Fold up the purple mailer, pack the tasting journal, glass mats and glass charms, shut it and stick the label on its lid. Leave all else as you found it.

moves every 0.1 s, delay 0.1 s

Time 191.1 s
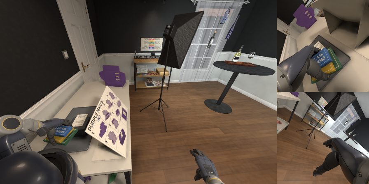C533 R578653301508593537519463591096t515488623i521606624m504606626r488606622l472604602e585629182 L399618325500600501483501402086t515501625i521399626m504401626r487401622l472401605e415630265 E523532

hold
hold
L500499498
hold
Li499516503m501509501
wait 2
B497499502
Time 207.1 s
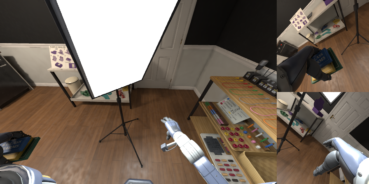C542 R547649324495593537487463592096t515488623i521606624m504606626r488606622l472604602e594625215 L370614285500600500517500401087t515502625i521398625m504402627r487401623l471401605e406626234 E503540

B501479502
Lr500505501l499500500 B501485501
B500491500
B500496501
B500497505
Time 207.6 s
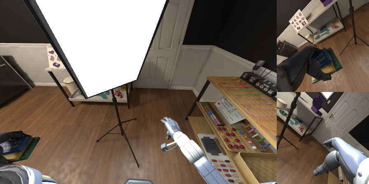C542 R547649324495593537487463592096t515488623i521606624m504606626r488606622l472604602e594625215 L370614285500600500517500401087t515501625i521397625m504401627r487401623l471400605e406626234 E503540

Ll500499500 B500493511
B500487518
Ll501501500 B501482525
Lm501510500l501503501 B501478532
B501474538
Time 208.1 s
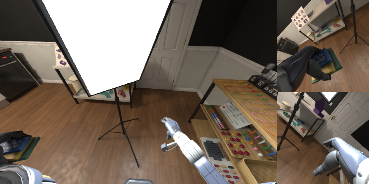C542 R548649324495593537487463592096t515488623i521606624m504606626r488606622l472604602e595625215 L371614285500600500517500401087t515502625i521397625m504401627r487401623l472401605e406626234 E503540

Ll499500500 B501469543
B501465549
B502462555
B502459560
B503455564
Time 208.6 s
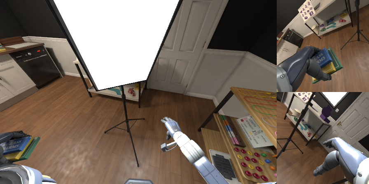C542 R548649324495593537487463592096t515488623i521606624m504606626r488606622l472604602e595625215 L371615285500600500517500401087t515502625i521397625m504401627r487401623l472402605e406626234 E503540

B503452568
B503450572
B503448575
B504445578
B505444581
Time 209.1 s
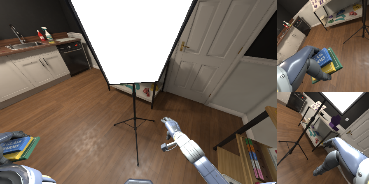C542 R548649324495593537487462592096t515488623i521606624m504606626r488606622l472604602e595625215 L371615286500600500517500401087t515501625i521397625m504401627r487401623l472401605e407626235 E503540

B505443582
B504442583
B504441584
Lr502505501l499501500 B505442584
B505442583
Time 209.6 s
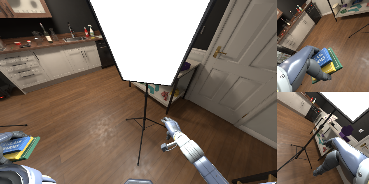C542 R547649324495593537487462592096t515488623i521606624m504606626r488606622l472604602e594625215 L371614286500600500517500401087t515502625i521397625m504401627r487401623l472402605e406626235 E503540

B504443582
B504444581
B504445579
B504447576
B503449573
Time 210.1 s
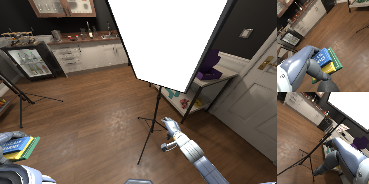C542 R547649324495593537487462592096t515488623i521606624m504606626r488606622l472604602e594625215 L371614286500600500517500401087t515502625i521397625m504402627r488401624l471402606e406626235 E503540

B503452569
B503455565
B503458560
Lr500504501l498499500 B502461555
B501465550
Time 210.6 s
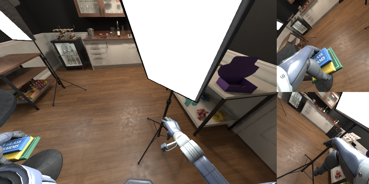C542 R547649324495593537487463592096t515488623i521606624m504606626r488606622l472604602e594625215 L370614285500600500517500401087t515502625i521397625m504401627r488401624l471402606e406626234 E503540

B501469545
Ll499503501 B501473539
B501477533
Ll500501501 B500482526
Lr501503500l500499500 B500486519
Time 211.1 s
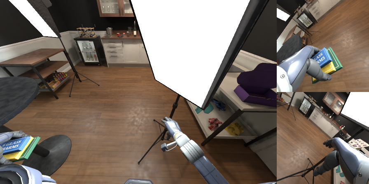C542 R547649324495593537487463592096t515488623i521606624m504606626r488606622l472604602e594625215 L370614285500600500517500401087t515502625i521397625m504401627r487401624l470402606e406626234 E503540

B500491513
Ll500502501 B500496507
Lr500505501l500503501
hold
Ll500501500
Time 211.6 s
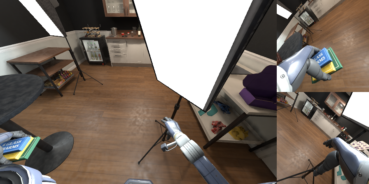C542 R547649324495593537487463592096t515488623i521606624m504606626r488606622l472604602e594625215 L371615285500600500517500401087t515501625i521397625m504401627r487401624l471402605e406626234 E503540

Lr500504501l500499500
Ll500501501
hold
hold
hold
Lr501504500l500503501 B500496500
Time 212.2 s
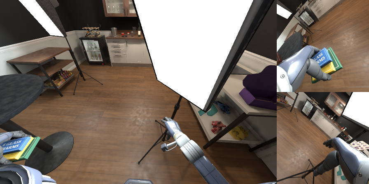C542 R547649324495593537487463592096t515488623i521606624m504606626r488606622l472604602e594625215 L371615285500600500517500401087t515501625i521397625m504401627r487401624l471401605e406626234 E503540

B500491500
Lt500468499i499515503l500501501 B500485500
Ll500499500 B501479499
B501474499
Lr500505501l500501501 B501469499
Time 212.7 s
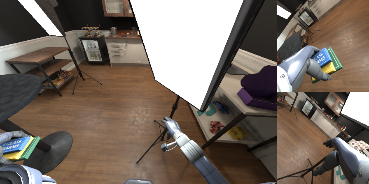C542 R548649324495593537487463592096t515488623i521606624m504606626r488606622l472604602e597625215 L371615285500600500517500401086t515501625i521398625m504401627r487400623l471400605e408626234 E503540

Lm501511500r500506501l500504502 B500464499
B501458499
B501454499
B501450499
B501446499
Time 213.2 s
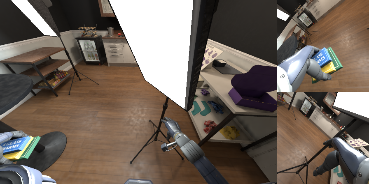C542 R548649324495593537487463592096t515488623i521606624m504606626r488606622l472604602e598625214 L371615285500600500517500401086t516501625i521398625m505401627r487401623l471402606e409626234 E503540

B501442499
B501439498
B501436498
B502433498
B502430498
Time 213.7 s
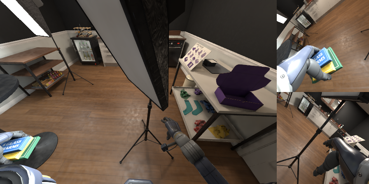C542 R548649324495593537487463592096t515488623i521606624m504606626r488606622l472604602e598625215 L371615285500600500517500401086t516501625i521398625m505401627r487401623l471402606e410626234 E503540

B501429498
B501428498
B501427498
B502426499
B502427499
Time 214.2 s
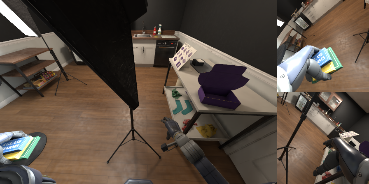C542 R547649324495593537487463592096t515488623i521606624m504606626r488606622l472604602e598625215 L371615285500600500517500401086t516501625i521398625m505401627r487401623l471402606e410626234 E503540

B502427498
B501428498
B501429498
Lt498468499r501504501l501503501 B501431498
B501433498
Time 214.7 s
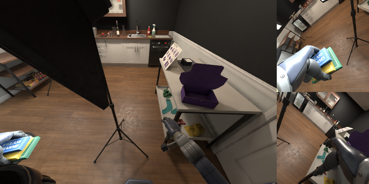C542 R547649324495593537487463592096t515488623i521606624m504606626r488606622l472604602e598625215 L371614285500600500517500401086t516501625i521398625m505401627r487401623l471402606e410626234 E503540

B501436498
Ll501500500 B502439499
Ll500499500 B502442499
B501446499
Ll500503501 B501450498
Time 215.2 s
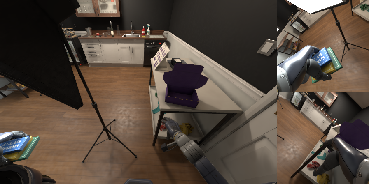C542 R547649324495593537487463592096t515488623i521606624m504606626r488606622l472604602e597625214 L370614285500600500517500401086t515501625i521398625m505401627r488400624l471400605e409626234 E503540

Ll500504502 B501454499
B501459499
B500464499
B500469499
B501474499
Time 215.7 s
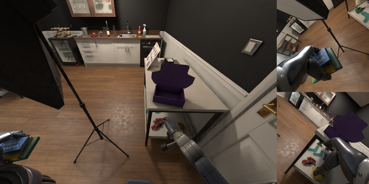C542 R547649324495593537487463592096t515488623i521606624m504606626r488606622l472604602e595625215 L370614285500600500517500401086t515501625i521398625m505401627r488400624l471402606e407626234 E503540

B501480499
B500485500
B500491500
hold
hold
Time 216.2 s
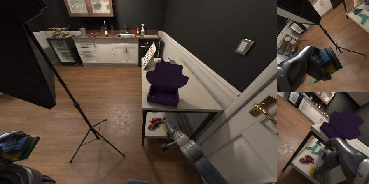C542 R547649324495593537487462592096t515488623i521606624m504606626r488606622l472604602e594625215 L370614285500600500517500401086t515501625i521398625m505401627r488400624l471402606e406626234 E503540

hold
hold
hold
hold
R502493500499498499500t500512501i500492501m500492499r500492500l500494503e511495509 L520498507500501500500
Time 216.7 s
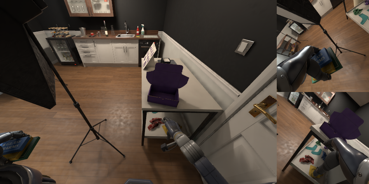C542 R547649324495593537487463592096t515488623i521606624m504606626r488606622l472604602e594625215 L371615285500600500517500401086t515501625i521398625m505401627r488400624l471402606e406626234 E503540

R503487502497496499500t500516501i500488501m500488499r500488500l501491505 L538498515500502500500
R504485503497495499500t500514501i500487501m500489500r500489500 L546498519500502500500e512508503
R504485502497494499500t500512500i500489500m500487500r500489500l500494503 L546498519500502500500i500514503m500511500r499504500l500503501e509506501
R503484501497494498500t500513500i500489500m500488500r500489500l500492503 L545498517500502500500e507505503
R502483502497495498500t500505500i500490500m500488500r500489500l500491502 L545498517500503500500e505504507
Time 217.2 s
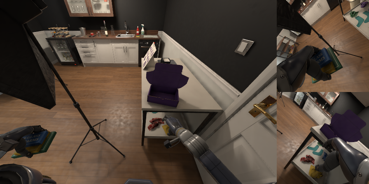C542 R548643325494595532478468592066t515507625i521588626m504590625r488590622l472594607e603620224 L391614294500600500514500401086t515501625i521398625m504401627r487401623l471402606e411629236 E503540

R502483502497495499500t500504500i500496500m500495500r499495500l500492501 L545498518501503500500r500505501l501500500e504503509
R503484502497495499500t500503500i500495500m500495500r499495500l500495500 L545498518501502499500l500502501e502502511
R503484502497495498500t500503500r500496500l500495500 L545498518500502499500r501505501l500500501e498501514
R503484502497495498500i500498500m500499500 L544498518500503500500e492496514
R502485502497495499500t501513498i500493499m500496499 L544498518r501504501l500503501e482489511
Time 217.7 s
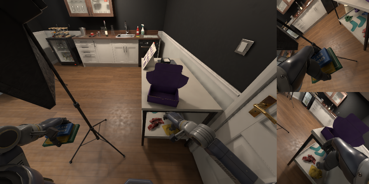C542 R550633326494597524467475591049t515515625i521579626m504580625r488579622l473582609e612612234 L418614305499600500509500400086t515501625i521398625m504401627r487401623l471401605e411629243 E503540

R502485502497495499500t500503500i500497500m500499500 L544498518501502500500l500505502e473482512
R503484502497495498500t500498500i500501500 L544498517501503499500e468476520
R503484502497494498500 L545499517500503499500l500501501e467470530
R502484502496494499500 L545499518500502500500e469464540
R502484503497495499500 L544498519500502500500e476460548
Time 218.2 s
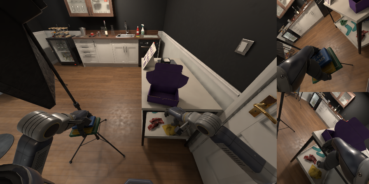C542 R551625328495598518458481589046t515516624i521578625m504578625r488579622l473581609e618602243 L440614313499600500504500400086t516501625i521398625m504401627r487401624l471403606e395615257 E503540

R503485503497495499500 L544498518500502499500e486458552
R503485503497495499500 L544499518500502499500e495456554
R503484503497495498500 L545499518501502499500e507463553
R503484503497495498500 L545498518501502499500e522478550
R502485503497495499500 L544498518500502500500e531488546
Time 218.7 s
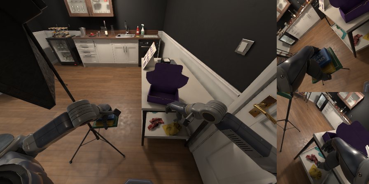C542 R552617329496599512449488585047t515516624i521578625m504578625r488579622l473581609e622592250 L465614323500600500501500400086t516501625i521398625m504401627r487401624l472402606e397595286 E503540

R502485504497495499500 L544498518500502500500e534493540
R503485504497495498500 L544498518501503499500e535492534
R503485504496494498500 L544499517e535493529
R503485505496494499500 L543499517501502500500e537492526
R502484505497495499500 L543498518501503500500e538490523
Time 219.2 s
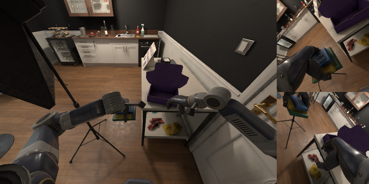C542 R554609332498600504440495580047t515516624i521578625m504578625r488579622l473581609e622584257 L489614333500600500497500400086t516501625i521398625m504401627r487401624l472402606e417590304 E503540

R502485504497495499500 L544498518e538491520
R502486504497495498500 L541498516500502499500e536493515
R501491502 L525499509e521495508
hold
R499499499 L498498499501500500500
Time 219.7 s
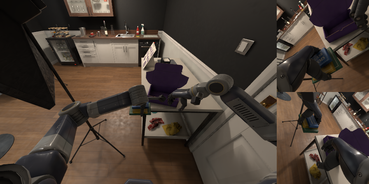C542 R555603334500600500435500576047t515516624i521578625m504578625r488579622l473581609e621579261 L508614340500600499493499400086t516501625i521398625m504401627r487401624l472402606e431587310 E503540

R499498499500500500500 Lt497468499r500503500l499502501
hold
hold
hold
hold
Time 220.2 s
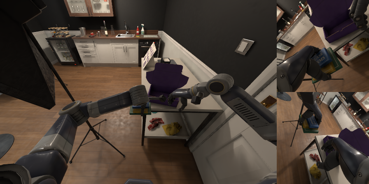C542 R555603334500600500435500576047t515516624i521578625m504578625r488579622l473581609e621579261 L508614340500600500493500400086t515501625i521398625m504401627r487400623l471402606e431587310 E503540

L497499499
R498500499
L498499499
hold
hold
B502500499
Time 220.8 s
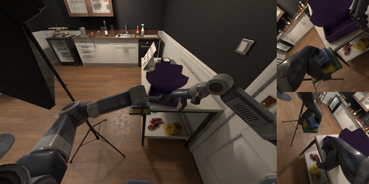C542 R555603334500600500435500576047t515516624i521578625m504578625r488579622l473581609e621579261 L508614340500600500493500400086t515501625i521398625m504401627r487400623l471402606e431587310 E503540

B509500495
B519500489
B530500482
B539499477
B546499473
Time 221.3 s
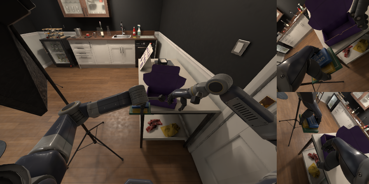C542 R555603335500600500435500576047t515516624i521578625m504578625r488579622l473581609e622579262 L508614341500600500493500400086t515501625i521398625m504401627r487400623l471402606e431587311 E503540

B550499471
B552499470
B551498470
B548498471
B543499475
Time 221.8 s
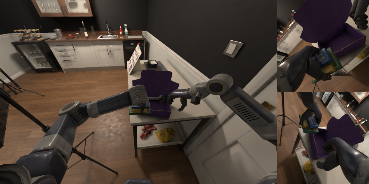C542 R555603334500600500435500576047t515516624i521578625m504578625r488579622l473581609e622579261 L508614340500600500493500400086t515501625i521398625m504401627r487400623l471402606e431587310 E503540

B536499479
B527499484
B516500490
hold
hold
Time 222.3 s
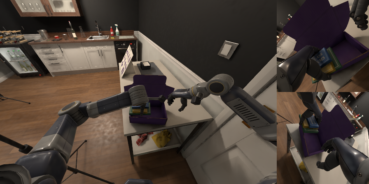C542 R555603333500600499435500576047t515516624i521578625m504578625r488579622l473581609e621579259 L508614339499600500493500400086t515501625i521398625m504401627r487400623l471402606e431587309 E503540

hold
hold
hold
hold
hold
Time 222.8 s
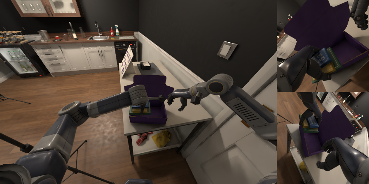C542 R555603334500600499435500576047t515516624i521578625m504578625r488579622l473581609e621579261 L508614340500600500493500400086t515501625i521398625m504401627r487400623l471402606e431587310 E503540

hold
hold
hold
R506499508498504506500t500505500i500495500m500495500r500495500l500495500 L511502509
R513498516495509512500 L522505519
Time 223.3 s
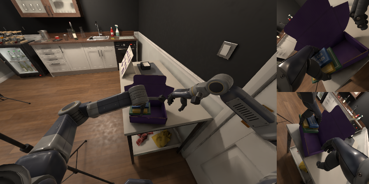C542 R557603336494600498438498578043t515518624i521576625m504576625r488577622l473578609e622580261 L511615343500600500493500400086t515501625i521398625m504401627r487400623l471402606e433587311 E503540

R516498518494511515500i500495500m500495500r500495500l500495500 L528505523
R516498517495511515500t500504500i500495500m500495500r500495500l500495500 L527506521
R516498517495511514500 L520513516
R515497517495511514500t500499500i500499500m501500500r500497500 L513522511e511506499
R513498517495510514500t500507498i500496499m500498499 L506532505t497468499r501504500l499504502e503512496
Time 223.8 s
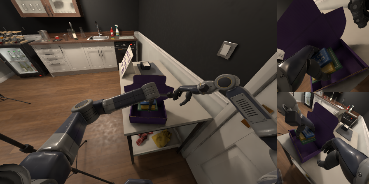C542 R565602346465593492457492590033t515522624i521570625m504571625r488570622l473572609e619587260 L522624352499600500493500400086t515501625i521398625m504401627r487400623l471402606e444587312 E503540

R514498517495510514500t500502500i500499500m500499500 L501539500e499518494
R515499517494511514500t500506499i500497499m500498500 L499543499e497521492
R514498517494511515500t501512498i500493499m500497500 L499540499e498519492
R513498517495511515500t500498500i500501500m500500501 L499530499r500505501l500503501e500513494
R511497517495511514500t499495501m500501500 L499520499t498476501i500511503m501508501r500504501l500502501e499508496
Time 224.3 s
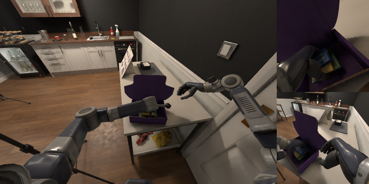C542 R572601356439579493479492597023t516529623i521566625m504568625r488570622l473572609e617591262 L523644353500600500493500400086t515501625i521398625m504401627r487401623l471402606e443596308 E503540

R508495517495511514500 L499509498t499492501i500504501m500503500r500501500l500501500
R504494517495510514500 Lt500501500i499500500m500499500r500499500l499500500
R501493518495510514500e495501509 Lt500501500i499500500m500497500r500497500l499499499
R499491519494511514500e496499508 Lt501500501i500498499l499498499
R497490518494511514500 Lt501501501i500498499m500498500r500498500l499497499
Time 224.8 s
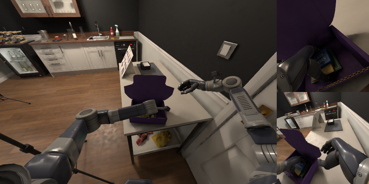C542 R573597366421561499497499600029t515525624i521569625m504569625r488570622l473572609e615592266 L523645352499600501492501400095t515507624i521395625m504399627r487398623l472401605e443597308 E503540

R497490516495510513500 Lt501506499m500497499r500497499l500497498
R497494509497506508500 Lt501505499m500496499r500496499l500495497
Li499499500
R499499499 Lm500498499l501498499
Li499498499
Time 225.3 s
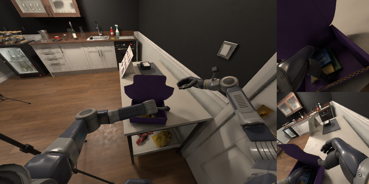C542 R573594370413550504507504600029t515525624i521569625m504569625r488570622l473572609e613593268 L522645352500600500493500400096t516514622i521394624m504395626r487394622l472396602e443597308 E503540

L499496500t500499500m500499499r501499499
L499481500i501500500
L499464500t500498501
L499457499
L499456499500500499500e501479508
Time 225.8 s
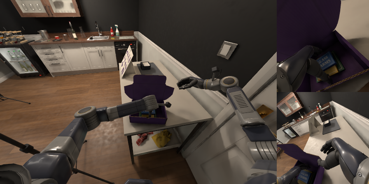C542 R573594370414550504507504600029t515525624i521569625m504569625r488570622l473572609e613593268 L522631352500600500493500400096t516512623i522394624m504394625r488393621l472396602e443593310 E503540

L494460498500500497500e494482506
L485465499500500495500t499494501i499508501m500505500r500505500l500502501e483489502
L470474499499500490500t499487501i499516501m500513500r500513500l500508504
R498498499 L457481499498500484500t500486501i500515501m500513500r500513500
L450486499498500481500i500512500m500513500r500513500
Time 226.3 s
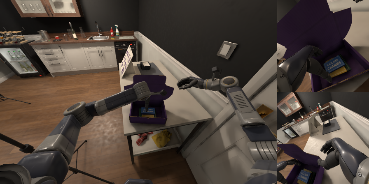C542 R573594370414550504507504600029t515525624i521569625m504569625r488570622l473572609e613593268 L509615352519598498493499400077t515500624i521410625m504407625r488406621l472403606e428591308 E503540

L449487499498500481500i500512500m500512500r500513500l500506503e447524465
L450487499498500481500i500512500m500512500r499513500l500512503e454523461
L451487500499499481500t499498498i500512500m500512500r499512500l500518502e463524459
L453487504498499481500t499491499i500511500m500512500r500512500l500514501
L455487510498500481500t500489500i500505500m500511500r500505500l500511500
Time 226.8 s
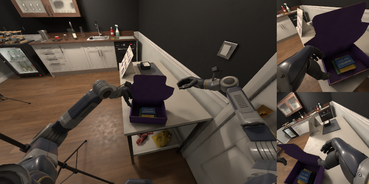C542 R573594371414550504507504600029t515525624i521569625m504569625r488570622l473572609e614593268 L486609354549587495493498400053t515493624i521427625m504424625r487424621l473421609e405604288 E503540

L457486518498500481500t500488500i500504500m500505500r500505500l500505500
L461486524499500482500t500488500m500503500r500503500l500504500
L469485529499499482500t500498500i500502500r500503500l500502500
L478484532498499481500t501488498i500508498m500505499e504496508
L492481535498500481500t500498500i500501500m499500500e508491517
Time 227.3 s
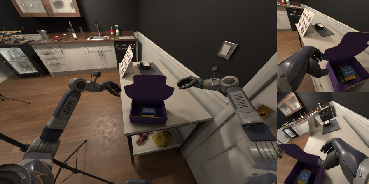C542 R573594371414550504507504600029t515525624i521569625m504569625r488570622l473572609e614593268 L469600368577564493493497400032t515479624i521433625m504431625r487430621l473428609e404608282 E503540

L502481535499500483500t501488498i500504499m500502499
L505488522500499489500t500501501i500496501m500498501
L503495507500499496500
Lt499504501
hold
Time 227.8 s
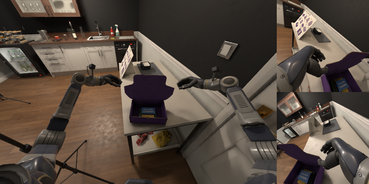C542 R573594370414550504507504600029t515525624i521569625m504569625r488570622l473572609e614593268 L471594378586550492493497400030t515475624i521431625m504431626r487430621l473428609e408606288 E503540

Li500499500
hold
L500501499
hold
L500500499
hold
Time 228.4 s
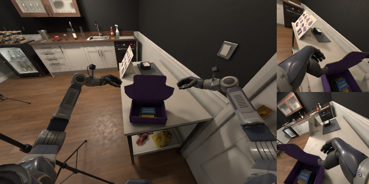C542 R573594370414550504507504600029t515525624i521569625m504569625r488570622l473572609e614593268 L471595378586550492493497400030t515476624i521431625m504431626r487430621l473428609e408606288 E503540

L500499499
hold
R490504499501501500500t500504500i500497500m500496500r500496500l500496500 L506502499501500501500t500497500i500502500m500501500r500504500l500504500
R474512499502501500500 L517507498502500504500t501486497i500507499m500504499
R464515500502501500500i500499500m499500500 L524510498502501506500t500496499i500502499m500502499
R463512500t501513497i500494499m500498499e493510502 L525509498502501506500t501486496i500508498m500505498
R464507500501500500500t500502500i500499500m500499500l500499500e495504504 L524506498t499505502i500499501m500501501
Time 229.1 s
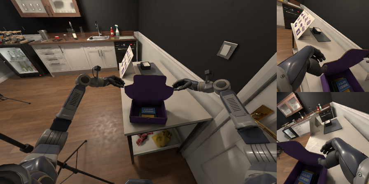C542 R562599371414550506508501600023t515529624i521567625m504567625r488566622l473569609e611599267 L478598378583556493492498400019t515468623i521435624m504434625r487434621l473432609e410607290 E503540

R466502500t501509497i500495499m500496499e495501507 L522502497501500501500t500497500i500502500m500501500
R471500500t499498502i500498501m500497501r500495500l500495500 L520500497t499507502i500497501m500498501
R480499500m500497501 L517499498t500505501m500499500
R489499500t499498502i501498501m500497501r500494500l500495500 L512500498t500499501i500503501m500504501r500504500l500505500
Rt500503500i501495500m500495500r500494500l500495500
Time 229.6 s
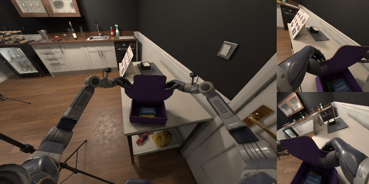C542 R547601372414550506508501600014t515533624i521562625m504562625r488562622l473564609e609599270 L489599377582557493492499400021t515470624i521435625m504434625r487434621l473432609e414607292 E503540

R498499499t500505500i500495500m500495500r500494500l500495500 Li500505500m500505500r500505500l500505500
R498499499t500505500i500494500m500495500r500494500l500495500 L499499499t500496500i500506500m500506500r500505500l500505500
Rt500504500i500494500m500495500r500494500l500495500 Lt500496500i500506500m500506500r500505500l500505500
R498499499t500505500i500494500m500494500l500495500 L500499499t500496500i500506500m500506500r500505500l500505500
R498499499t500502499i500497499m500499499r500498499l500494500 Lt500496500i500507499m500506499r500505500l500505500
